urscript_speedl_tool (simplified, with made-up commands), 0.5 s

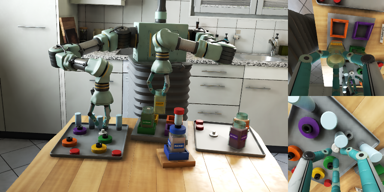R -164 466 1155, 0 100 0, 100 0 8, 26, tips 0 -21 146, 18 10 146, -18 10 146. L 89 348 1266, 0 100 0, 46 0 -89, 41, tips 0 28 145, 25 -14 145, -25 -14 145. Base. Camera 525, 1 28 96, 100 -4 0

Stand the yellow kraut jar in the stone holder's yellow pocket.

right: speedl(in_tool([0.000, 0.000, 0.000, 0.00, 0.00, 0.00]), a=5)
right: rq_move(208)
right: set_thumb([0.000, 0.000, 0.000])
right: set_index([0.000, 0.000, 0.000])
right: set_middle([0.000, 0.000, 0.000])
left: speedl(in_tool([-0.031, -0.015, -0.002, 0.00, 0.00, 0.06]), a=5)
left: rq_move(209)
left: set_thumb([0.000, 0.000, 0.000])
left: set_index([0.000, 0.000, 0.000])
left: set_middle([0.000, 0.000, 0.000])
set_base([0.000, 0.000, 0.000])
